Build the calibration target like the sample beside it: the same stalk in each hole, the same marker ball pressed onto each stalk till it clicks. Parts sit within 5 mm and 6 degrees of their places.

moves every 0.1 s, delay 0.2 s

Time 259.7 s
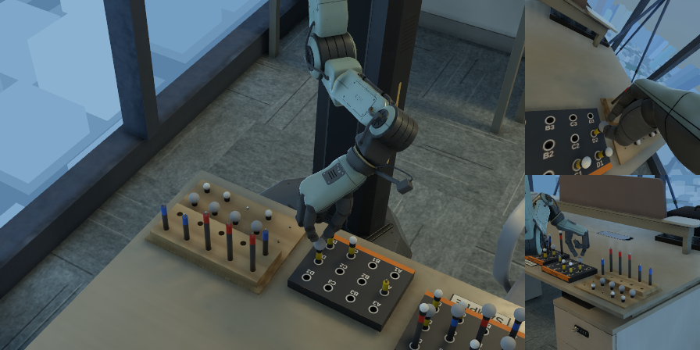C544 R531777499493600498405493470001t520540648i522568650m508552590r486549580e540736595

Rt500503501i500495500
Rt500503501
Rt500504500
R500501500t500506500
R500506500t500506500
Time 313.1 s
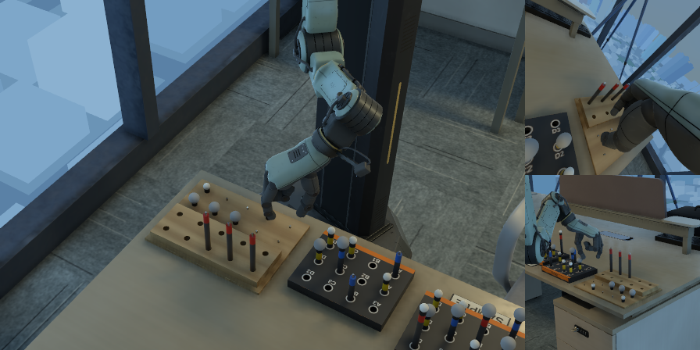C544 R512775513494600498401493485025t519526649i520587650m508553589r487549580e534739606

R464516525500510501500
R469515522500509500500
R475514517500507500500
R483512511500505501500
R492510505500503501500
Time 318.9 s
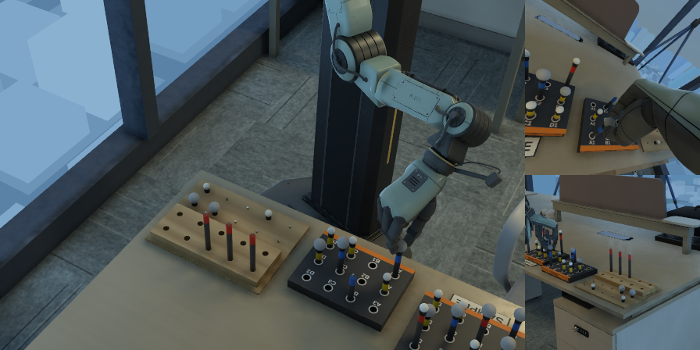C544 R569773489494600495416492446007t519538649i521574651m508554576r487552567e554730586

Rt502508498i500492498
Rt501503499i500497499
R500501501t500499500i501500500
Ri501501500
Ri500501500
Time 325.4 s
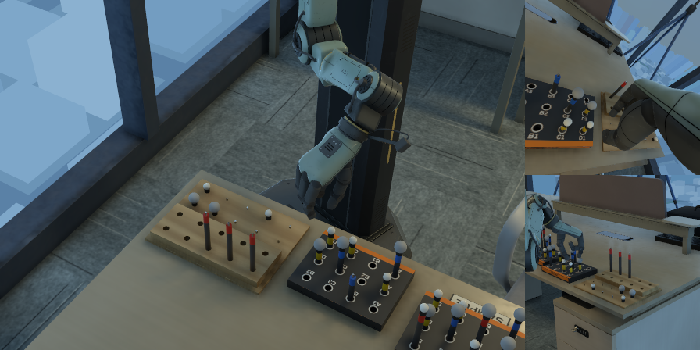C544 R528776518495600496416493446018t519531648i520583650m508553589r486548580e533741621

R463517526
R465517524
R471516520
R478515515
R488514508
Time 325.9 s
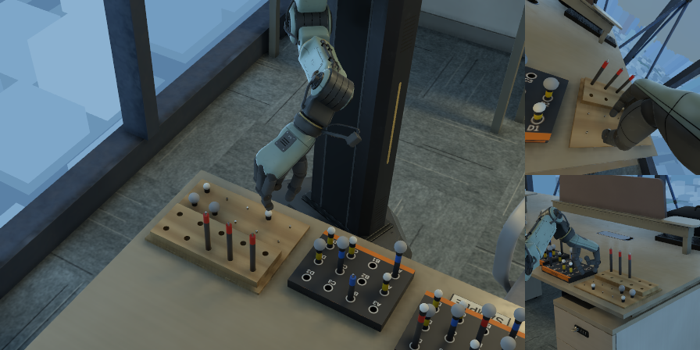C544 R508785531495600496416494446018t519531648i520583650m508553589r486548580e531741639

R496512503
R499506500
R500502500
hold
hold
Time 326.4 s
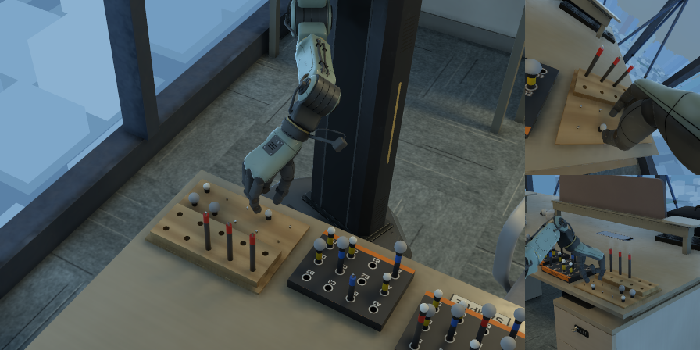C544 R505790533494600496416493446018t519531648i520583650m508553589r486548580e531740642

hold
R501508500i500498500
R501515500t500503500i500496500
R500514500i500496500
R500510500i500495500
R500505500t500503500i500495500
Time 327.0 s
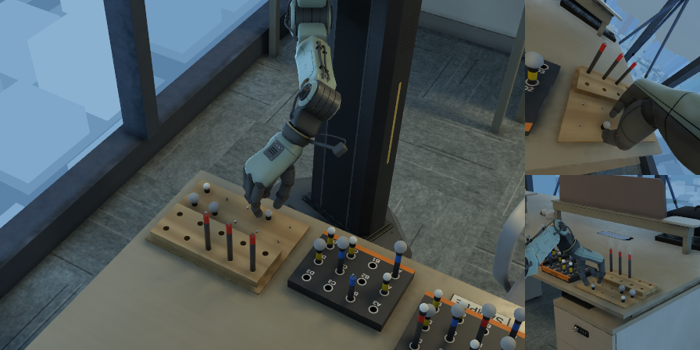C544 R505795533494600496416493446014t519533648i521579650m508552589r486548580e531740642

Ri500495500
Rt500503500i501495500
Rt500503500i501495500
Ri501495500
Rt500503500i500495500
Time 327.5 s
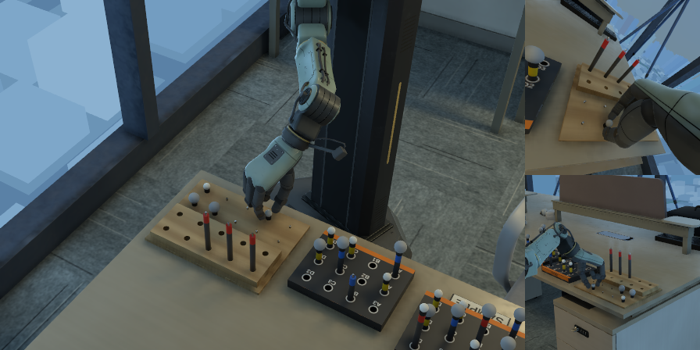C544 R505796533494600496416493446006t519537648i521572651m508552589r486548580e531740642

Rt500503501i500495500
R500498500t500503501i500499500
R501490500t500502499i501495498
R502479498t501506498i502491497m500500497r500500497
R507469490t501509497i502488496m500500496r500500496
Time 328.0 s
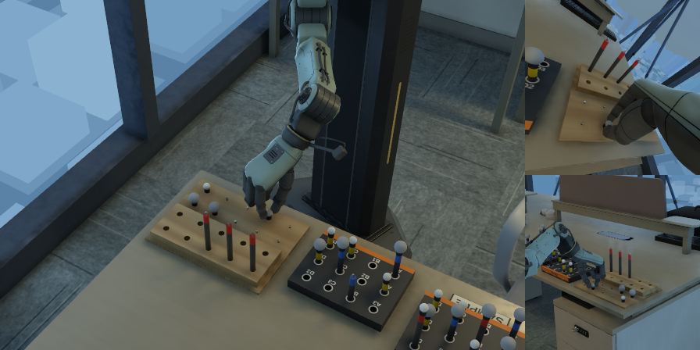C544 R505794533494600496416493446003t519539649i521569651m508552589r486548580e531740642

R513462480
R519463471t501511497i501489497m500500496r500500497
R523468465m500500496r500500497
R527474461m500500496r500500497
R529478459i502489496m500500496r500501497
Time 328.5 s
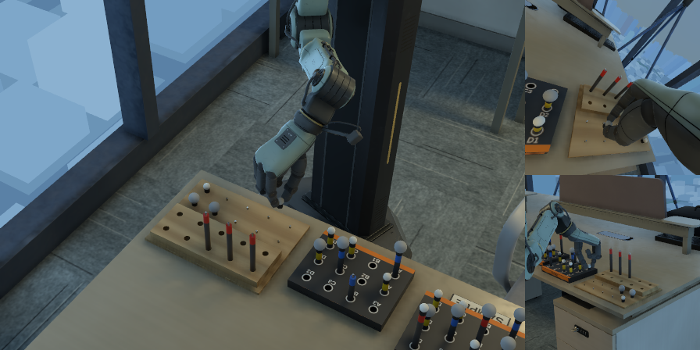C544 R512777523494600496416492446002t519539649i522567651m508553584r486549575e531741632

R529481457m500500496r500501497
R529484457
R530488456t501510497m500501497r500501497
R530492456
R530496456
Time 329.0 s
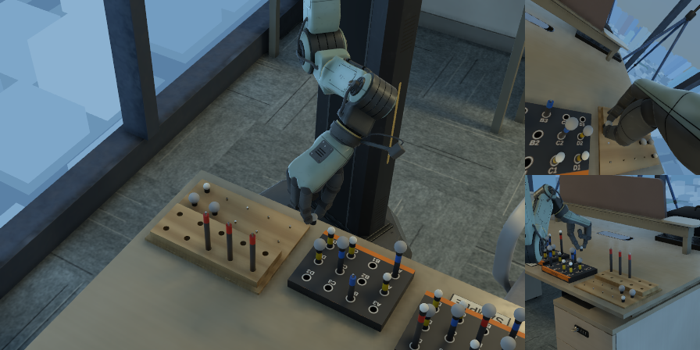C544 R530766497494600496416493446002t520539649i522567651m508553578r486550570e538737599

R529501457m500500499r500502498
R525508464
R519514473499500499500
R510516486
R503515495
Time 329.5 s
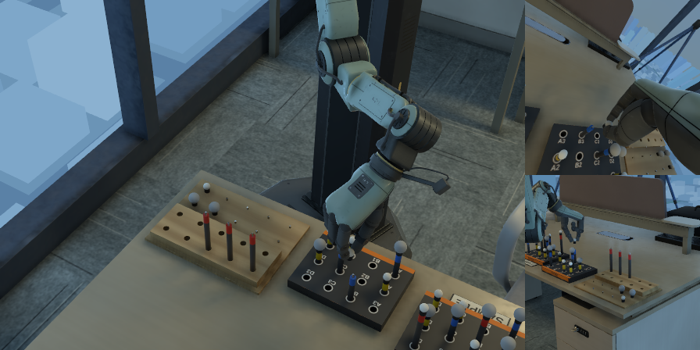C544 R544768476494600497416493447003t520539648i522566650m508554576r486552567e546728579

R500509500
R499503501
hold
hold
hold
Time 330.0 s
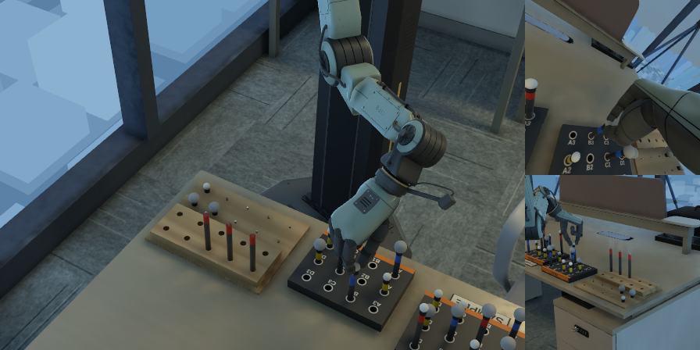C544 R545772474494600496416493447003t520539648i522566650m508554576r486552567e547728578

R498501500
R497501500
R498501500
R500502500
R500502500
R500502500
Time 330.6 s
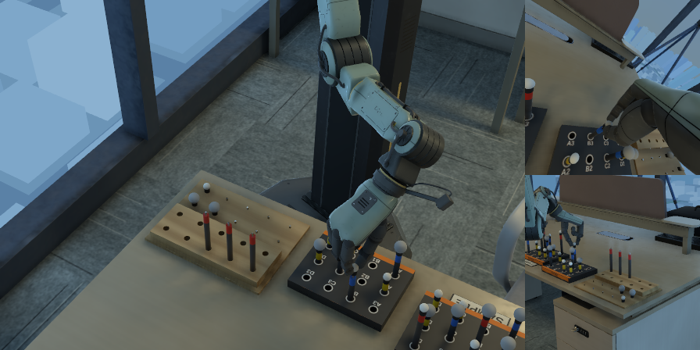C544 R544772474494600496416493447003t520539648i522566650m508554576r486552567e546728578

R499504500501500499500
R499505500
hold
hold
hold
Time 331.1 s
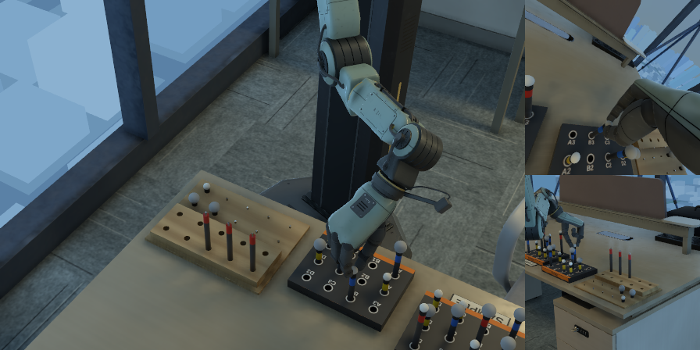C544 R544775474495600497416494446003t520539648i522566650m508554576r486552567e546728578

R500501500t501506499i501495499
Rt500501500i500499500
Rt500499500i500501500
Rt500499500
Rt500499500
Rt500499500i500501500
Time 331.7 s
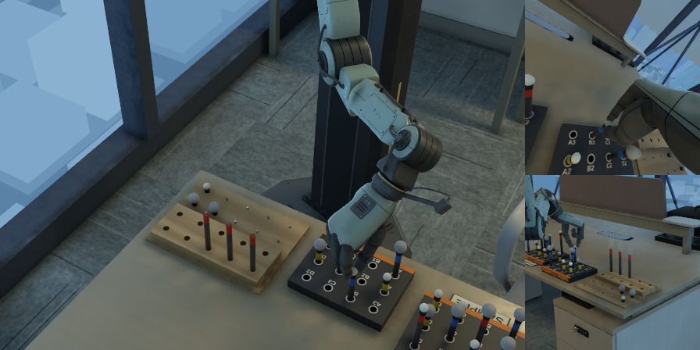C544 R544775474495600497416494447004t519538649i522568651m508554576r486552567e546728578

R500495500t500496499i499504499
R500491501
R502489501t500498500i499504500m500500502r500499502
R503490502499500501500t500501500i499504500m500500505r500498506
R502494501t500502501m500499505
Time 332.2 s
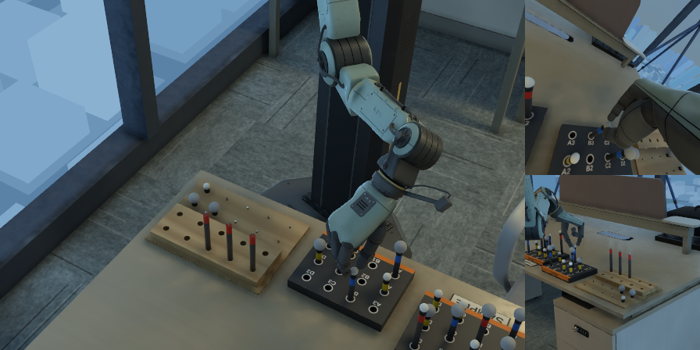C544 R544772475495600497416494447010t519534648i521571650m508554576r486552567e546728578

Rt500503501m500499509r500499506
Rt500503500r500499506
Rm500501505r500499506
Rt500503500i500499500m500500504r500499504
Rt500504500i500496500r500499502
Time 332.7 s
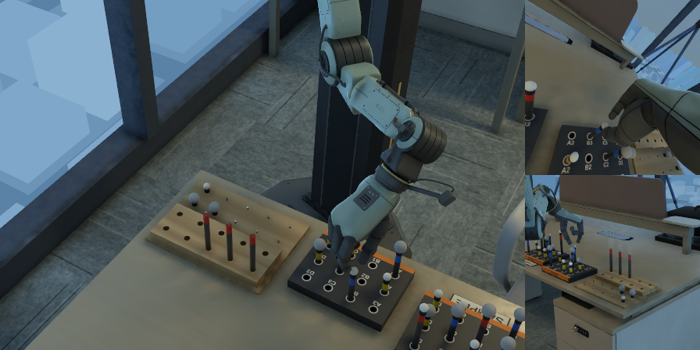C544 R545770475494600496416493447008t519537649i521575650m508552586r486549577e546728578

R500501500t500504500
Rt500505500i501495500
Rt500504500i501495500
Rt500504500i501495500
Rt500504500i500495500
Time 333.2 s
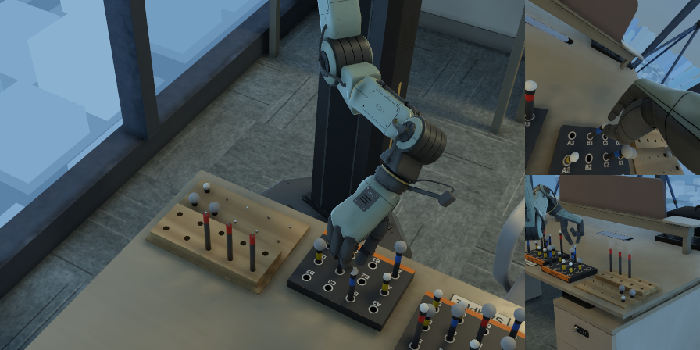C544 R545771475494600496416493447000t520542649i522570650m508552590r487548580e546728578

Rt500504500i500495500
Rt500504500
R500501500t500503499i501496499
R500502500t501515495i503485494m500500497r500500498
R500506501t502519493i504480492m500499496r500500496
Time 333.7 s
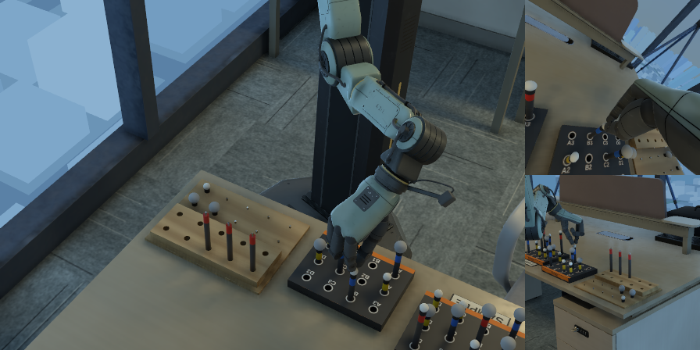C544 R545771475494600496416493447000t520547649i522564651m508552590r487548580e546728578

R500511502t501511496i502489496
R500514502t500504499i498496499m500500496r500500496
R500517503m500500496r500500497
R499517503i498494498m500501497r500501498
Ri500494498m500501500r500501500
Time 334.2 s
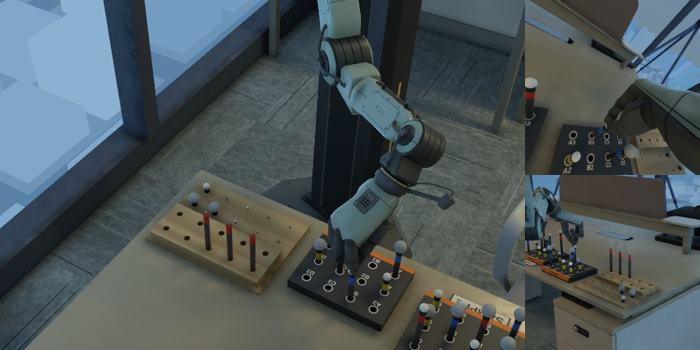C544 R545773475494600495416492447000t515553647i524562650m508552584r487548575e546728579

R499512502r500501501
R499508501
R499503500m500500502r500500502
R500498500
R500495500
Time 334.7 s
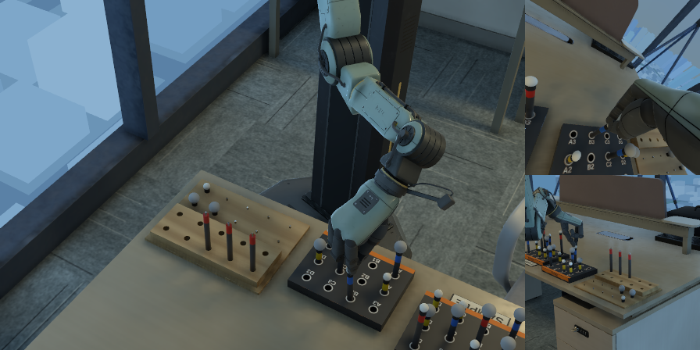C544 R545773475494600495416493447000t513552647i523562650m508553583r486550574e546728579

R500493499t506504499i501494498
R500494500i501493498
Rt506506499i501493498
R500500500t506507498i501492497r500500499
Rt506506499i501494498m500500499
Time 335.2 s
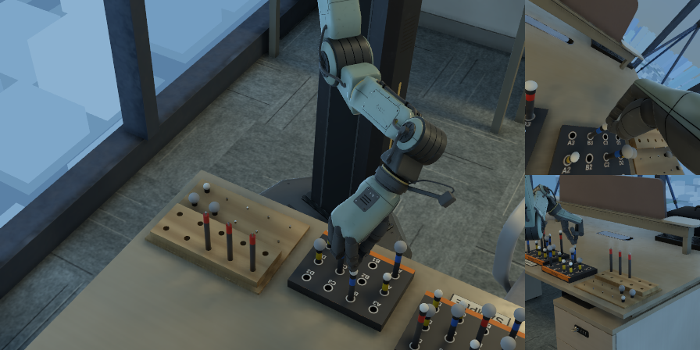C544 R545771475494600496416493447000t514551648i523562650m508553585r487549576e546728578

Rt506509498i501491497
Rt506511497i501488496
R499498500t506508498i501491497m500500497r500501497
R497493501t505501499i500499499m500500499r500500499
R493487503t505490500i499512501m500500503r500499503
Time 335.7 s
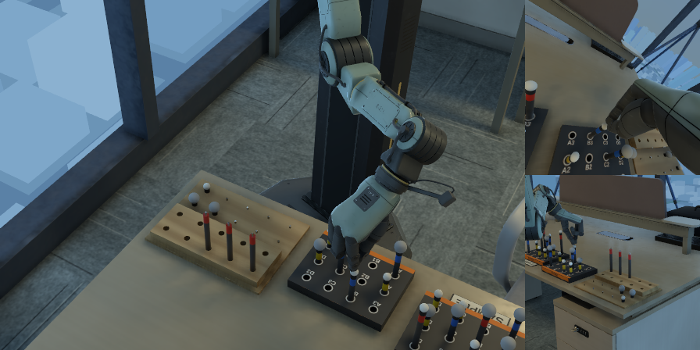C544 R545770475494600496416493447000t514551648i523561650m508553584r487549575e546728578

R482489507t505482500i498520501m500500507r500499506
R471493511i498522501r500499505
R462496515i499510499
R455497516r500500501
R452498518
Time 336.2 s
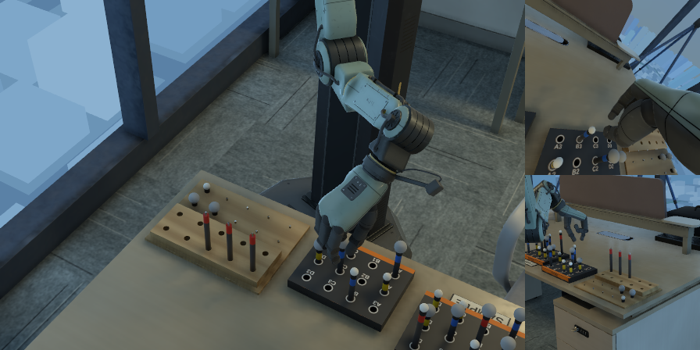C544 R535765478495600496416493447014t519534648i521581651m508553589r487548579e541731583

R452498518i499500500
R453499518t500500501
R455500517t500501501
R461501514
R469502511
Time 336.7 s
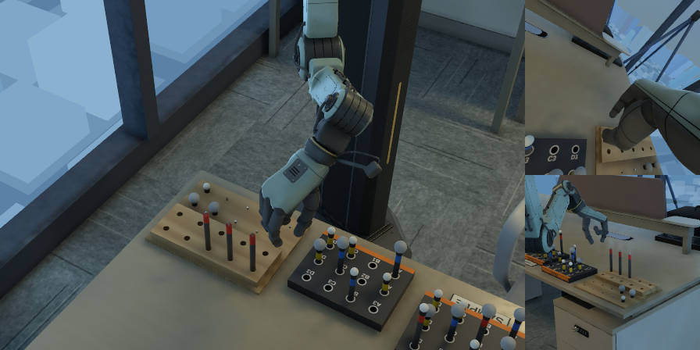C544 R509764489495600496416493446016t519532648i520580650m508553589r487549579e532736594

R481506508
R491508504
R497505501
hold
hold
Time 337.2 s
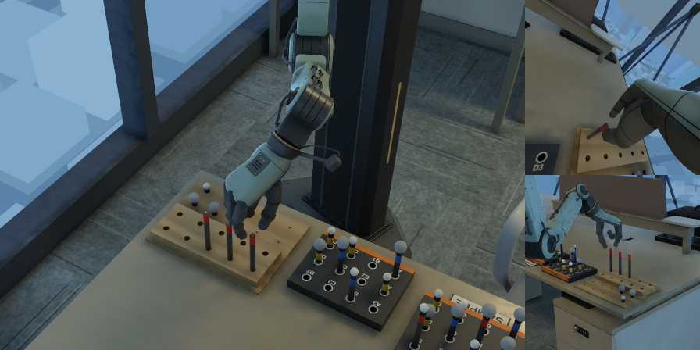C544 R497767493495600496416493446015t519533649i520580650m508553589r487549579e529737598

hold
hold
R500508500t500504500i500497500
R499515500t500505500i501496500
R499515501t500505500i501495500
R500510500t500505500i501496500
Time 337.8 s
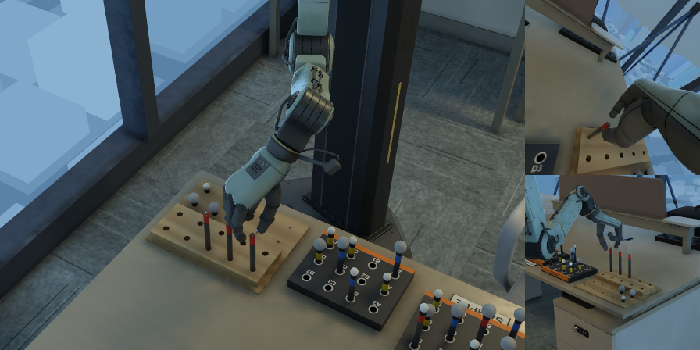C544 R496771493494600496416493447011t519536649i520578650m508553589r487549579e529737598

Rt500505500i500496500
Rt500505500i500496500
R500500500t500505500i500496500
Rt500505500i501496500
Rt500501500i500499500
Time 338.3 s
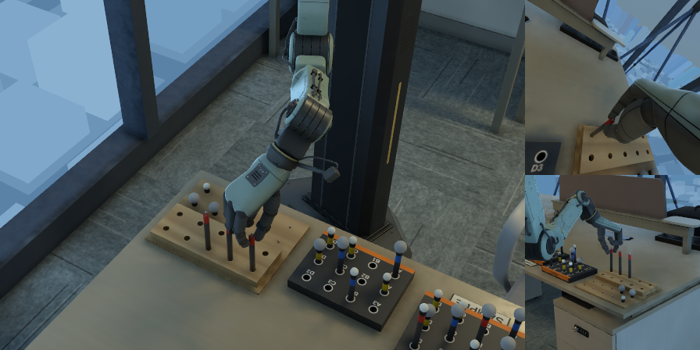C544 R497773493494600496416493447000t520543649i521572650m508553589r487549579e529738599

Rt501504498i501495498m500500499r500500499
R500499500t501508497i501491497m500500496r500500497
R500490500t501510496i502489496r500500496
R501481500m500500496
R509476497m500500496r500500497
R518474492i501491497m500500496r500500497
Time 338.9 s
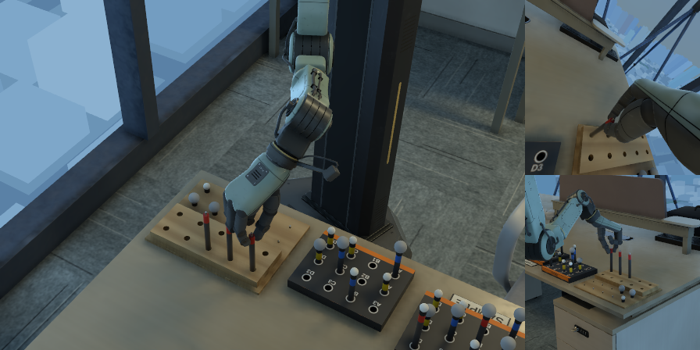C544 R497770493494600496416493447000t520544648i522570650m508553586r487549576e529737598

R527473488m500500496r500500497
R534473485m500500496r500501497
R539473483
R541474483501500500500m500500497r500501497
R541475482
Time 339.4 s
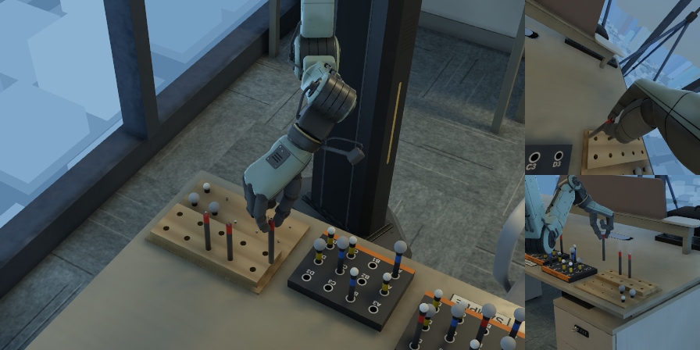C544 R510755487494600496416493447000t520544648i522570650m508553579r487549572e534733587

R542478482m500501497r500501497
R544481481
R544484481
R544490481
R543498482
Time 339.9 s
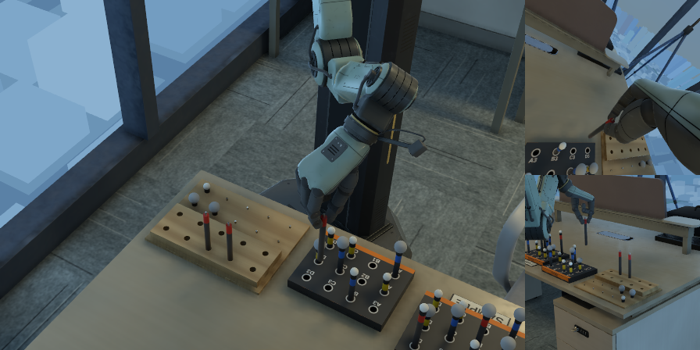C544 R534743477494600496416493447000t520544648i522570650m508554576r486551568e545725573

R537510485
R528521488
R517533492
R509542496
R503542499
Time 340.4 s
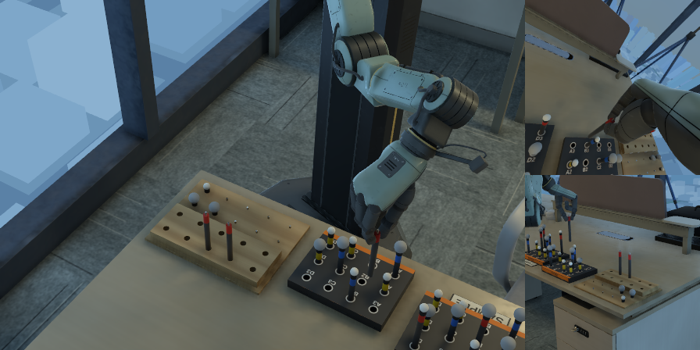C544 R554748468493600497416493447000t520544648i522570650m508554576r487551568e553719567

R500536501
R499526501
R499516500
R499507500
hold
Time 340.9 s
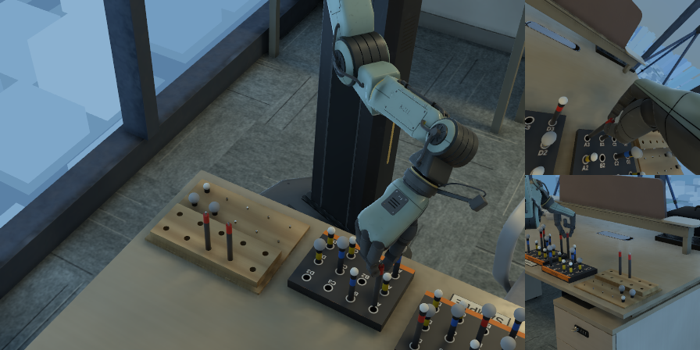C544 R556766468494600497416493447000t520544648i522570650m508554576r487551568e553721570

hold
R500500501
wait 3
R499501501
R500503502
R500503501
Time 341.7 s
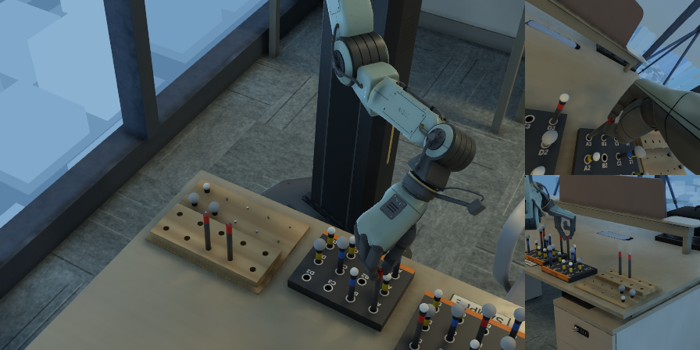C544 R556768468494600496416493447000t520544648i522570650m508554576r487551568e553722570

R500502501
R500502500
R500504500
R500507500
R500509501
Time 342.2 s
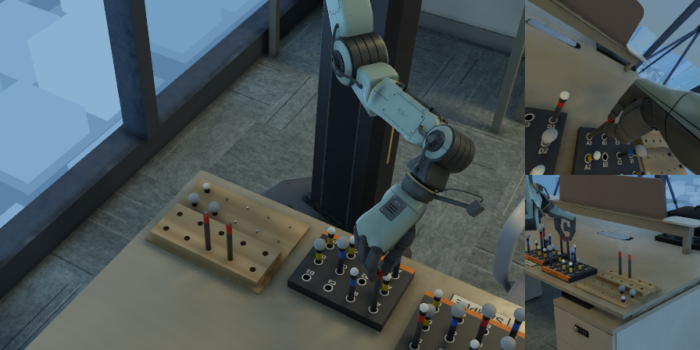C544 R556770468494600497416493447000t520544648i522570650m508554576r487551568e552722570

R500509500
R500508500
hold
hold
hold
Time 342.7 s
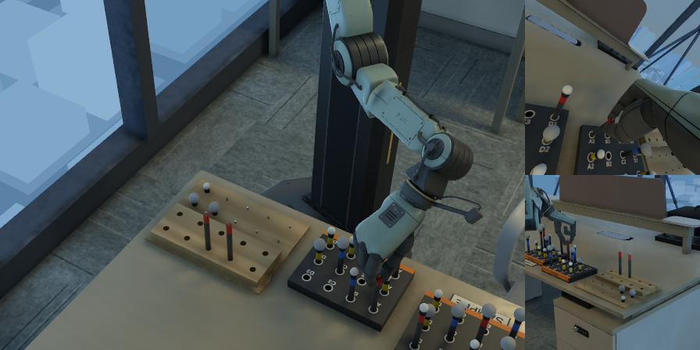C544 R556774468494600496416493447000t520544648i521570650m508554576r487551568e552722571

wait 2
Rt501505499i501496499
Rt500499500i500499500
R499500500i500501500
hold
Rt500499500i500501500
Ri500501500
Rt500495500i499505500m500500501r500500501
R500496500t500492500i499508500m500500502r500498506
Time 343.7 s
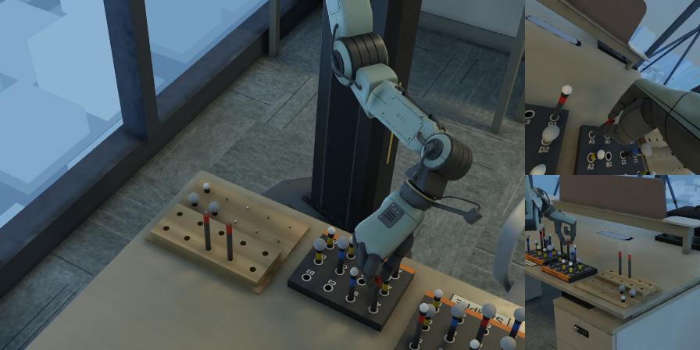C544 R555774468494600497416493447002t520542648i521572650m508554576r487551568e552722571

R500487500i499506500m500498508r500499506
R496478502t500495500m500499505r500499507
R489473506m499499508r500499506
R478474510m499500506r500499505
R467478514m500500506
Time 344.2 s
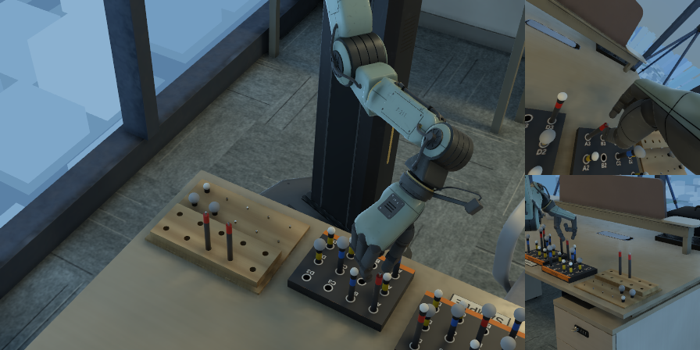C544 R554767469494600496416493447013t519534648i520579650m509552582r487549575e552722571

R460485518
R456491520m500500502r500500501
R455496520
R455499520
R454501520
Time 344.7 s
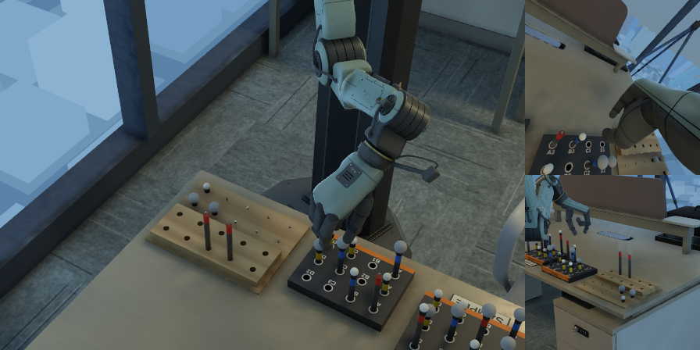C544 R531758479495600496416493446013t519533648i520579650m508552589r487548580e541730581

R454504521
R455505521
R456506520
R456508519
R457510519
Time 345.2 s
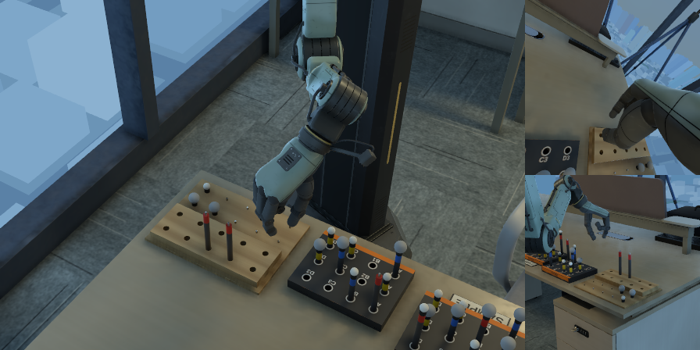C544 R506760491495600496416493446013t519533648i520579650m508552589r487548580e532736593

R460509518
R467509515
R476509511
R487509506
R495508503
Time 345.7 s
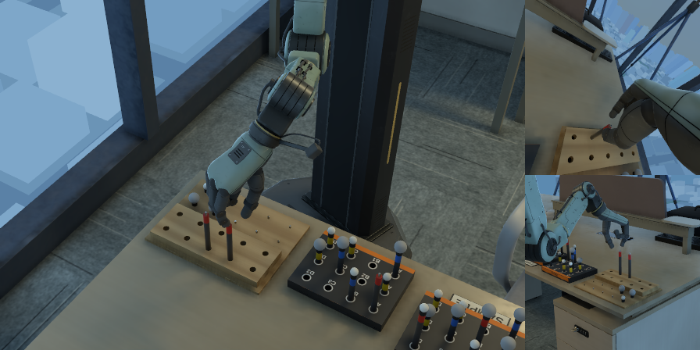C544 R486765500495600496416494447013t519533648i520579650m508552589r487548580e527738602

R499504501
hold
hold
hold
hold
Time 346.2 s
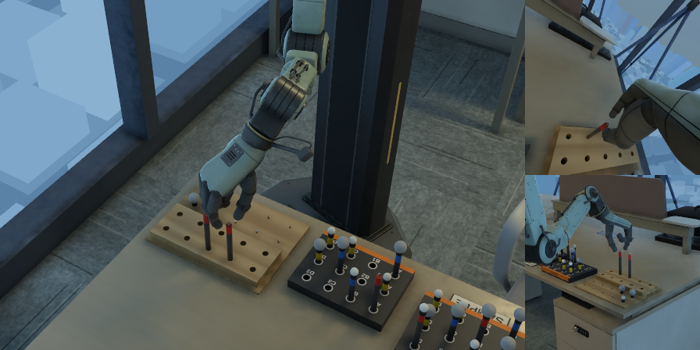C544 R485767501494600497416493447013t519533648i520579650m508552589r487548580e527739603

R500500500
hold
R500502500t500501500i500498500
R500508500t500504500i500496500
R500514499i500496500
R500514500t500503500i501495500
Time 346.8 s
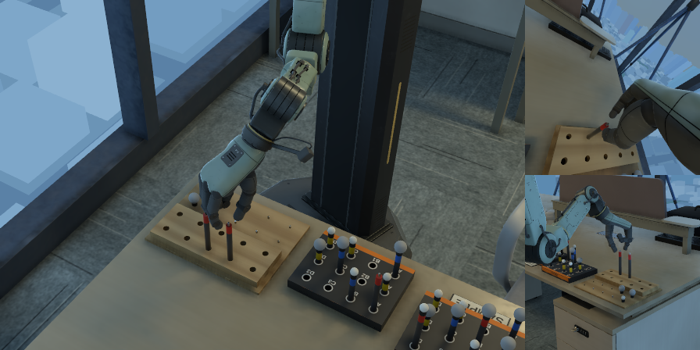C544 R485769500494600496416493447011t520534648i521578650m508552589r487548580e527739603

R500509500t500503500i501495500
R500505500t500503500i501495500
Rt500503500i500495500
Rt500503500i500495500
Rt499503500i500495500
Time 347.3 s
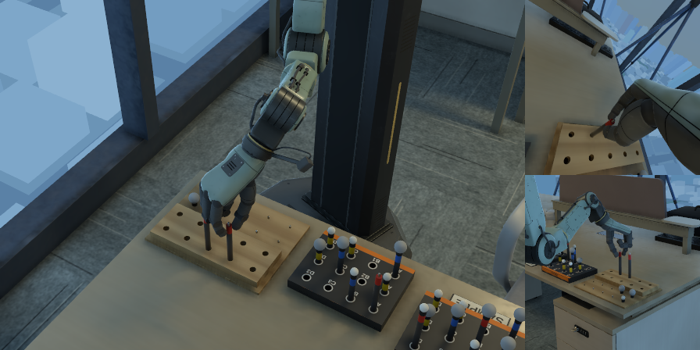C544 R485773500494600497416493447003t520539648i522571650m508552589r487548580e527739604

Rt499500500i500499500
Rt501504499i501496498m500500499r500500499
R500498501t501508498i501492497m500500496r500500496
R500490500t501510497i501491497
R501483499m500500496r500500496
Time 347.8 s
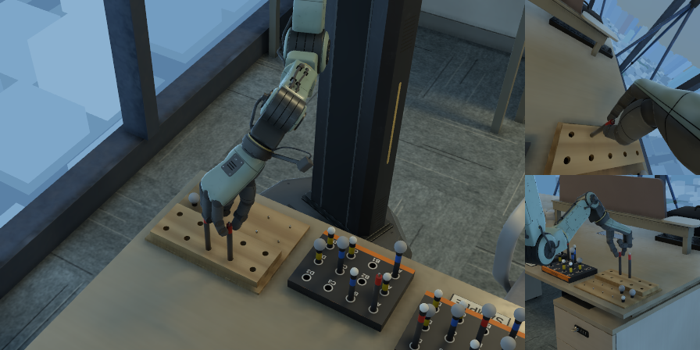C544 R485773500494600496416493447000t520541648i522567650m508552588r487548578e527739604

R507483498t501510497i502490497m500500496r500500497
R515486495m500500496r500500497
R526491492m500500496r500501497
R534496489m500500496r500501497
R541499487
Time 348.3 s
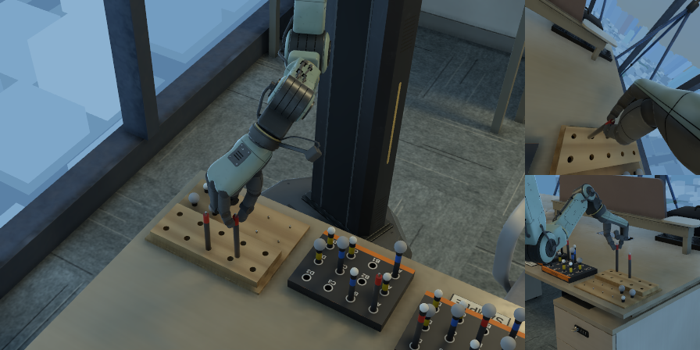C544 R490765499494600496416493447000t520542648i522567650m508552582r487548573e528738602

R545499486m500500497r500501497
R545500486
R542502487m500501498r500501498
R535502489
R527504491m500501499r500502499
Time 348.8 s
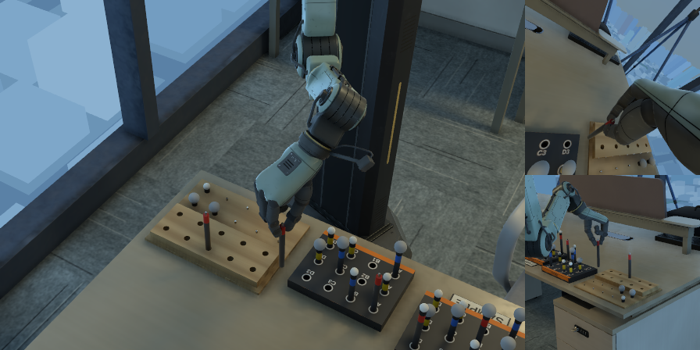C544 R513765491493600496416493447000t520541648i522567650m508552577r487550569e533737596

R516506495
R507508498
R503505499
hold
hold
